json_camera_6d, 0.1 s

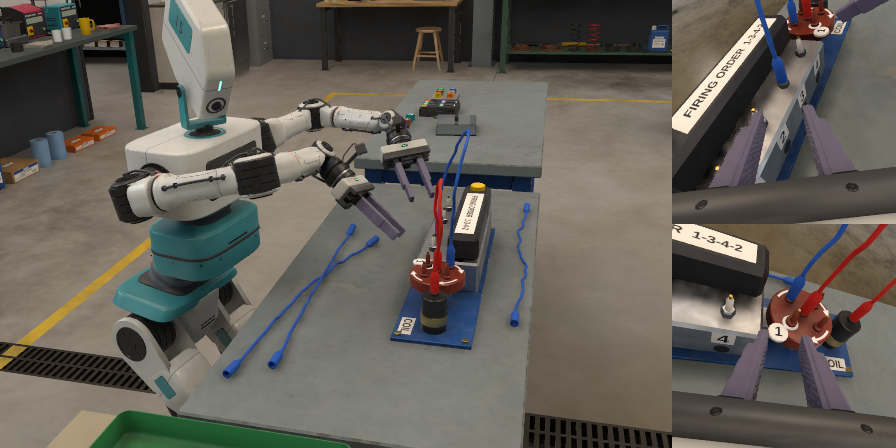R 139 18 1692, 70 69 -20, -38 13 -91, 36. L 223 -78 1918, 25 80 -54, -97 20 -15, 44. Base. Camera 826, -4 -92 -38
{"right": {"position": [0.139, 0.018, 1.692], "rotation": [0.607, -0.711, -0.355, -0.385, 0.128, -0.914], "gripper": 0.036}, "left": {"position": [0.223, -0.078, 1.918], "rotation": [0.014, -0.565, -0.825, -0.967, 0.201, -0.154], "gripper": 0.044}, "base": [0.000, 0.000, 0.000]}

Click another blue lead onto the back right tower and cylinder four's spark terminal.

{"right": {"position": [0.118, 0.035, 1.675], "rotation": [0.707, -0.667, -0.235, -0.302, 0.016, -0.953], "gripper": 0.044}, "left": {"position": [0.223, -0.078, 1.923], "rotation": [-0.006, -0.459, -0.888, -0.965, 0.236, -0.115], "gripper": 0.044}, "base": [0.000, 0.000, 0.000]}
